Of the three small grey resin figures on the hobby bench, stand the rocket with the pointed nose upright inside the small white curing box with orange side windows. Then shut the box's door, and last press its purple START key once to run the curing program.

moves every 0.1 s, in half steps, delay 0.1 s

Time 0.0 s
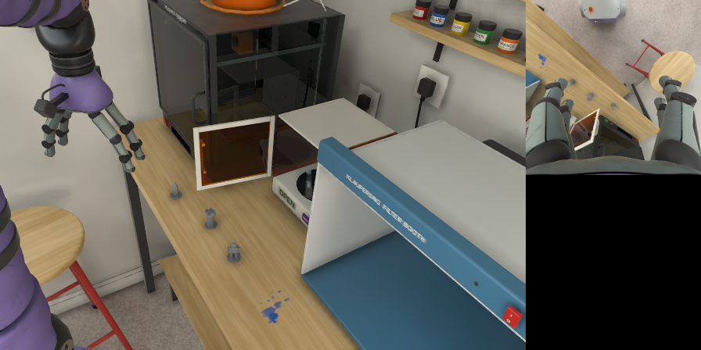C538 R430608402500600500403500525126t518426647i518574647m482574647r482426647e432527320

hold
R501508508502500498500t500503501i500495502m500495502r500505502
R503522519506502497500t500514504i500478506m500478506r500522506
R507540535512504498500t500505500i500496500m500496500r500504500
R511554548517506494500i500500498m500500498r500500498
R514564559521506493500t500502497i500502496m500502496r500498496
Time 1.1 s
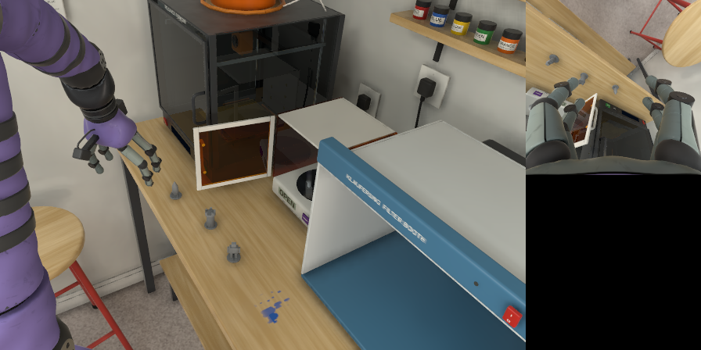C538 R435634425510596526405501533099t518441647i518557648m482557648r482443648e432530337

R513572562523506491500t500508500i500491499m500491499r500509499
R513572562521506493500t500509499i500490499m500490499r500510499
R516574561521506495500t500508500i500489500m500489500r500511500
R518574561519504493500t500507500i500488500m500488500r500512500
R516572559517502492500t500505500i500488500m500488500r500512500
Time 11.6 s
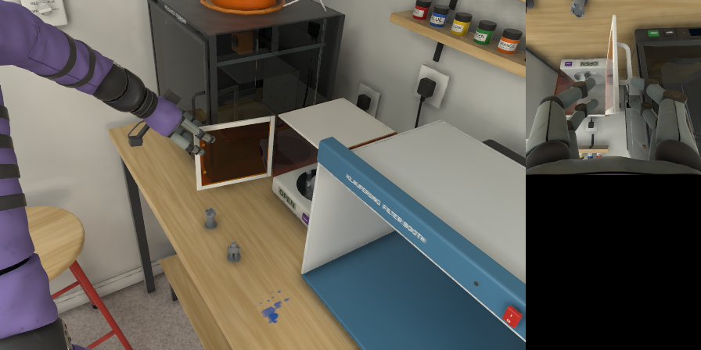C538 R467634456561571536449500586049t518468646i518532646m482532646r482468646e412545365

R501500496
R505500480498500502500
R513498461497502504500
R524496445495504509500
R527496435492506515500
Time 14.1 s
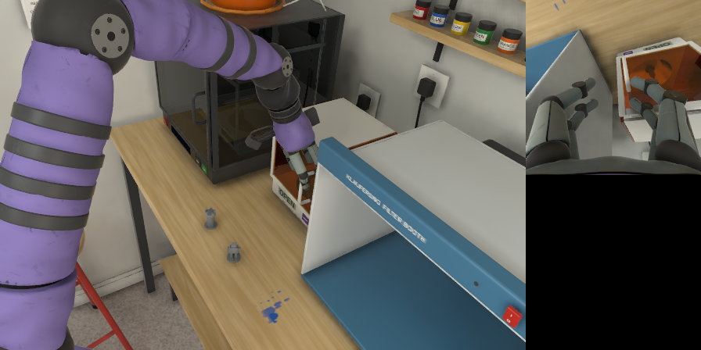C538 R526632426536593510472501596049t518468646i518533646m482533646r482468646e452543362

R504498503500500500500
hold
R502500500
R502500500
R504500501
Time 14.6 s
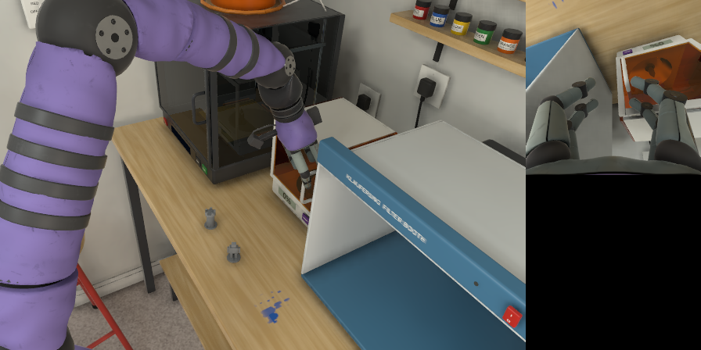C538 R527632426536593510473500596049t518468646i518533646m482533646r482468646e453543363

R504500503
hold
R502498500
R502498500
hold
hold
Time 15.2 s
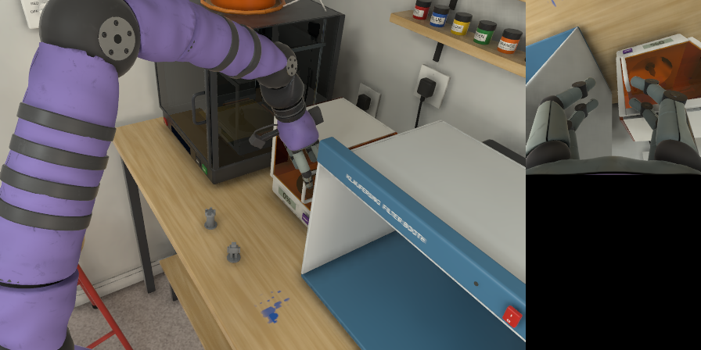C538 R528632427536593510473500596049t518468646i518533646m482532646r482468646e453543363

Rt500504501i500499501m500498501r500501501
Rt500519503i500493503m500500505r500507503
Rt500541501i500485508m500487508r500515508
Rt500557491i500479508m500481508r500520508
Rt500553482i500481505m500481504r500518505
Ri500487501m500487501
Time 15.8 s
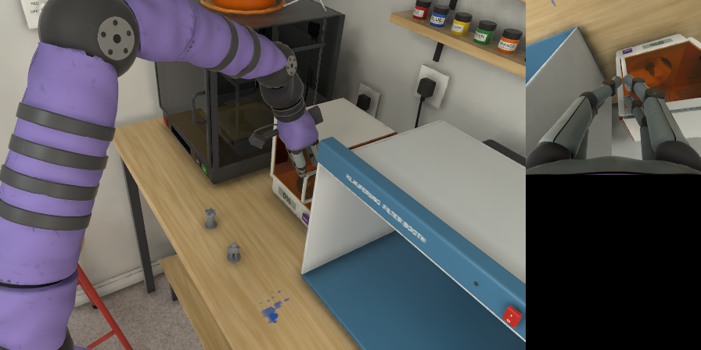C538 R528632427536593510473500596000t518513647i518523656m482522656r482480655e453543363

Rt500526482
Rt499513491i500488499m500495499r500504499
Rt497508493i500475490m500491492r500512490
Rt490493500i500476474m500490476r500505476
Rt485482501i500479458m500494458r500497460
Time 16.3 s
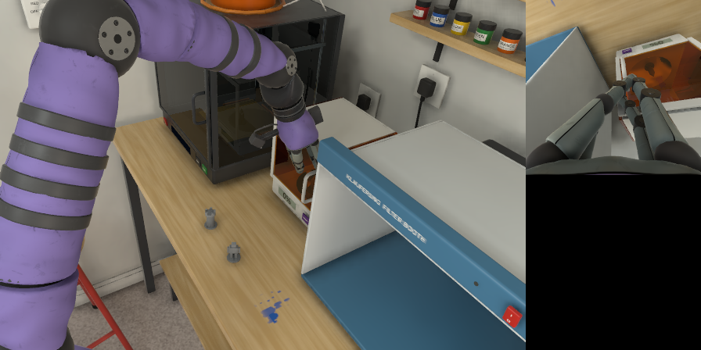C538 R528632427536593510473500596000t517519645i518527656m482515654r482498650e453543363

Rt487481501i500487457m500500462r500491465
Rt494487501i500494469m500502473
Rt496493500i500504488m500501491
Rm500502496r500497497
Ri500500498m500502498r500498497
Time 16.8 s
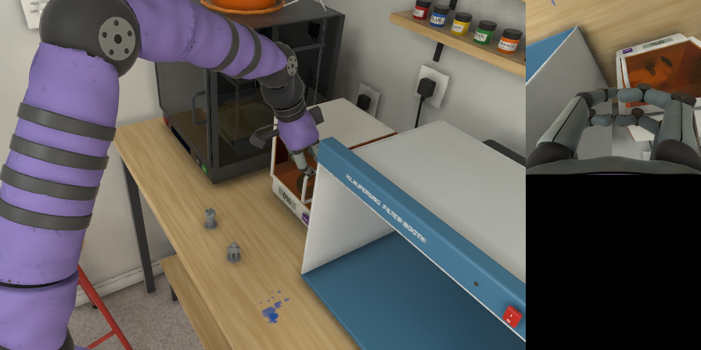C538 R528632427536593510473500596000t501500646i518513611m482510611r482490611e453543363

R490502499500498498500t499500500
R476506497503494492500t500502500i500499499
R464516499506492485500
R455536502507490477500
R460562509508492471500t500500501i500499499e427510532
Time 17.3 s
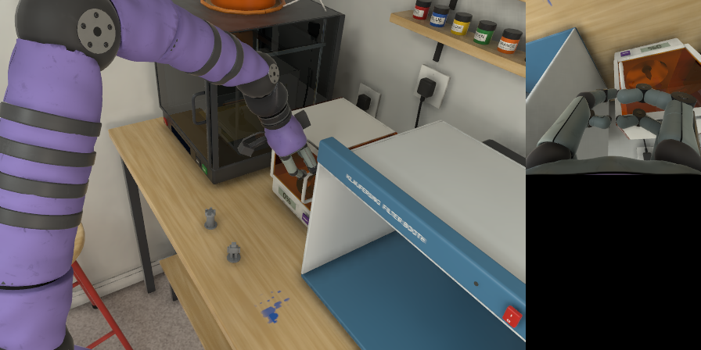C538 R522635427543589515469500595000t500500646i518512609m482511609r482489609e449541361

R472588514511496467500e411542576
R485602520511498467500e396580609
R497604522512500469500
R511596522512500471500
R525590522510500475500
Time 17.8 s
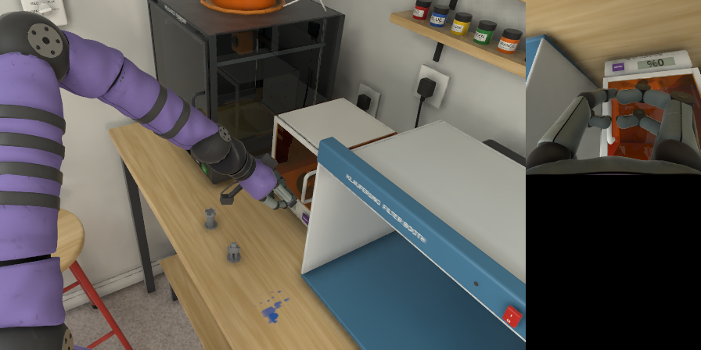C538 R518660432566571524466500594000t500500647i518511608m482511609r482489609e424557382

R534578519506500483500
R532560517504500488500
R529542512
R521532511
R515522508
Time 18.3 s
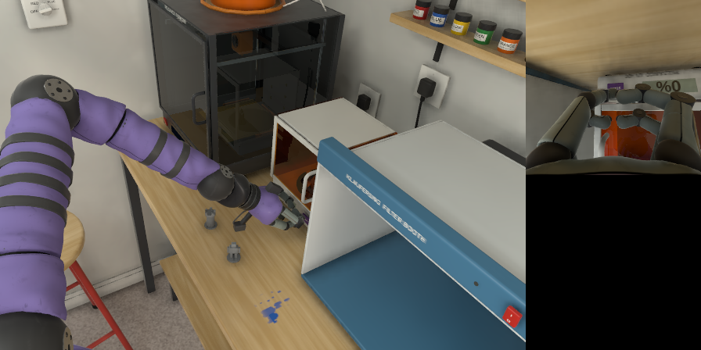C538 R525676436574562527466500594000t500500647i518511608m482511609r482489609e416586400

hold
hold
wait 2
R500500500
R504502503
R507502505
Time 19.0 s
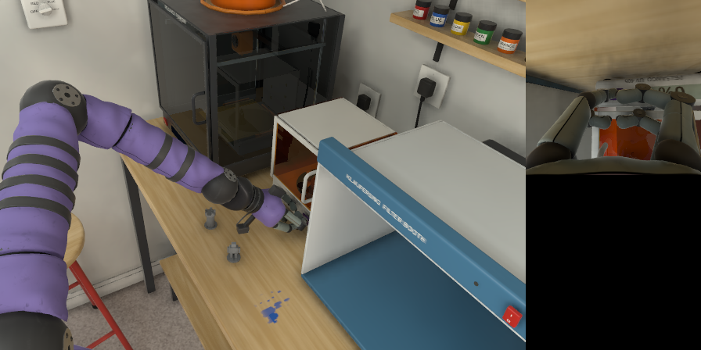C538 R527679437574562527465500594000t500500647i518511608m482511609r482489609e418589401

R510502503
R508500503500498498500
R500500500500500500500
hold
R500500500500500500500t500499500
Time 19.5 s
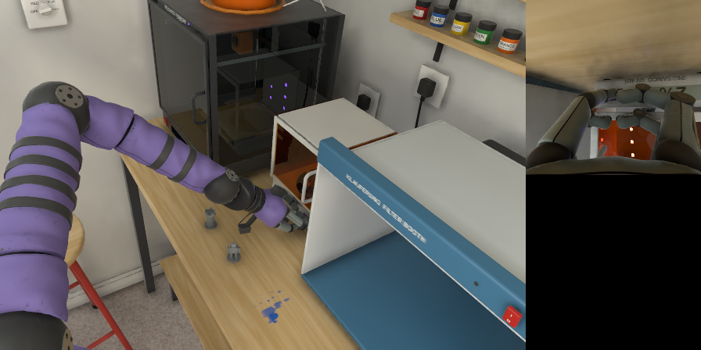C538 R528679438574562527466500594000t500501647i518511608m482511609r482489609e419589401

hold
hold
hold
R493494495
R483490490
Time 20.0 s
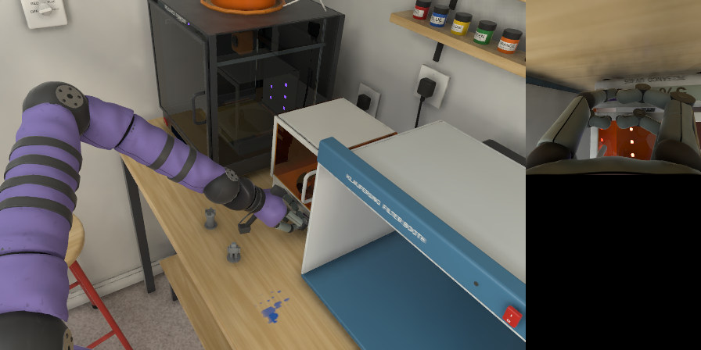C538 R528679438574562527465500594000t500500647i518511608m482511609r482489609e419590401

hold
R496498497
hold
hold
R491484495
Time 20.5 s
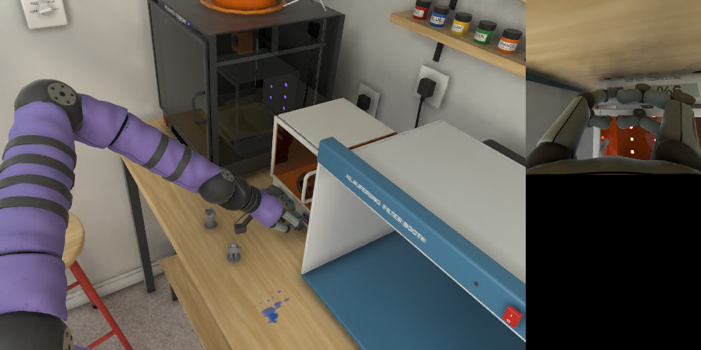C538 R526678436574562527465500594000t500500647i518511608m482511609r482489609e416588401

R481466489500498500500
R468448483500496502500
R460434480497492506500
R456428482492484511500
R458428486490478515500
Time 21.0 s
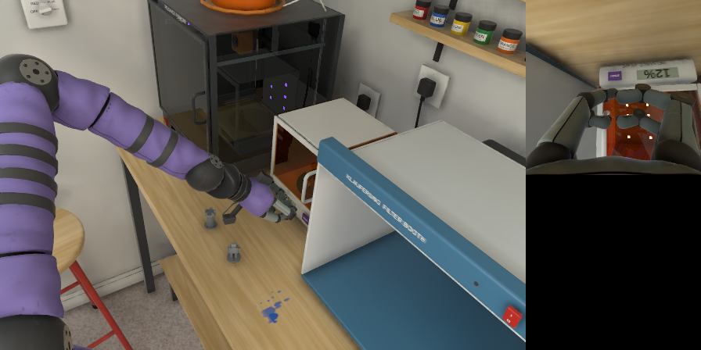C538 R518665433570564530460501592000t500500647i518511608m482511609r482489609e413576394

R459432488490476517500
R459434490487476518500
R459434492487476518500
R461432492490476517500
R463436493490476515500
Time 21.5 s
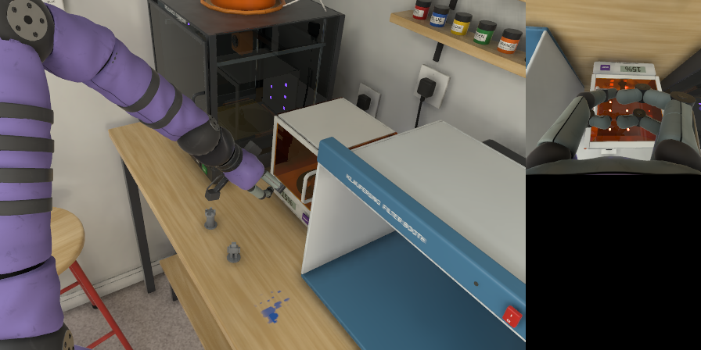C538 R506647430552578536441502580000t500500647i518511608m482511609r482489609e428544368

R469440494492478515500
R477454495494484513500
R482472498495490507500
R490488501497494504500
hold
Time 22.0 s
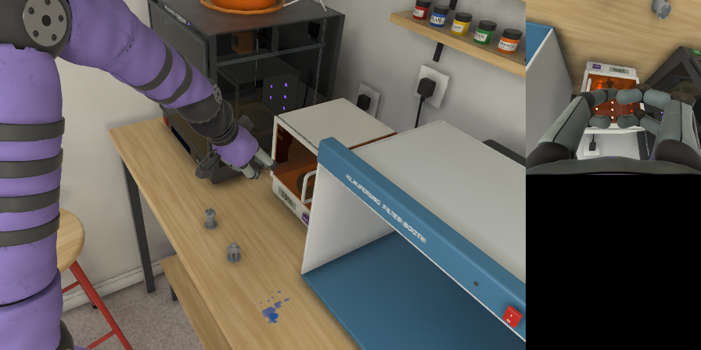C538 R498635429538584538429500570000t500500647i518511608m482511609r482489609e442533346

hold
hold
hold
Rt502490504i500503511m500503511r500497511
Rt506467508i500520531m500520531r500480531
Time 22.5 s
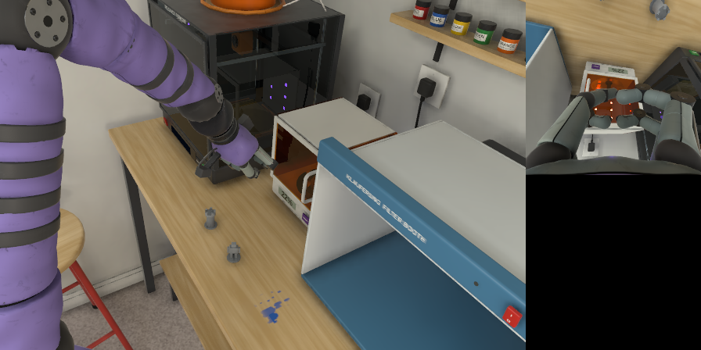C538 R498635429537584538429500570000t500499647i518511609m482512609r482489609e443533346

Rt511445504i500546537m500546537r500454537
Rt514445498i500556525m500555525r500444525
Rt511459493i500540509m500540509r500460509
Rt507477493i500523499m500522499r500478499
Ri500509499
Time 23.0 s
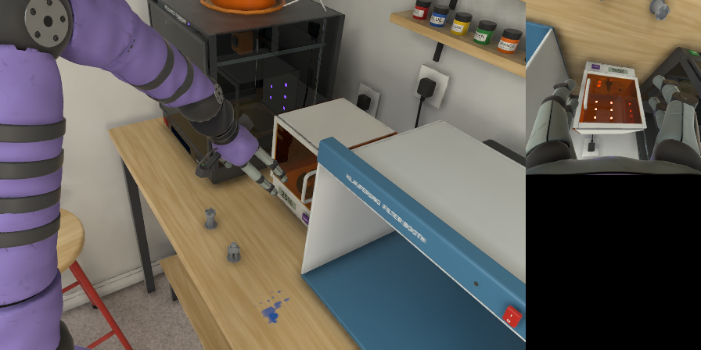C538 R498635429537584538429500570119t516432649i518568647m482568648r482432648e443533346

Rm500504499r500496499
Rt501499500
hold
hold
hold
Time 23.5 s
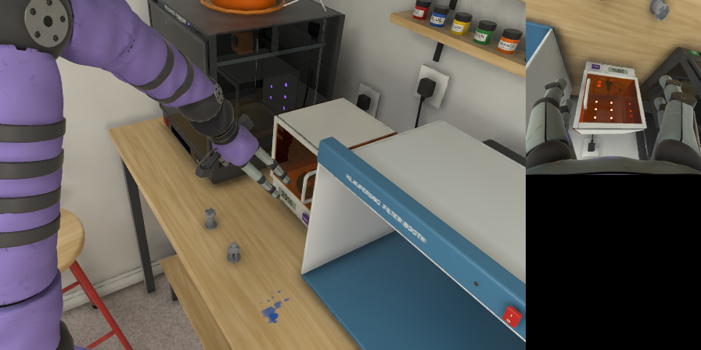C538 R498635429537584538429500570126t518426647i518574647m482574647r482426647e443533346

hold
hold
hold
hold
hold
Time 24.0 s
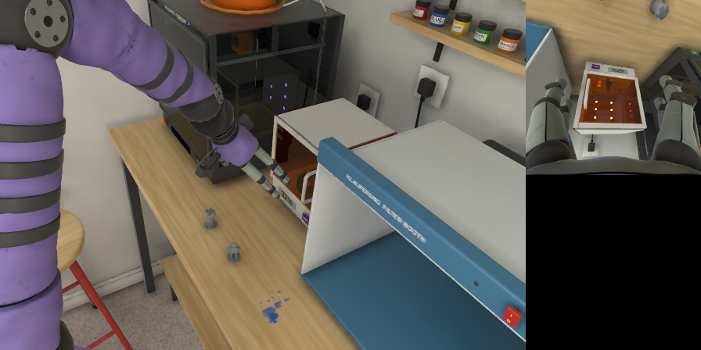C538 R498635429537584538429500570126t518426647i518574647m482574647r482426647e443533346

hold
hold
hold
hold
hold
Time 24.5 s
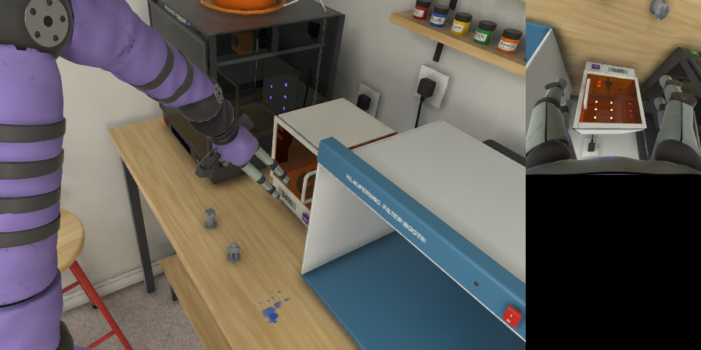C538 R498635429537584538429500570126t518426647i518574647m482574647r482426647e443533346

done
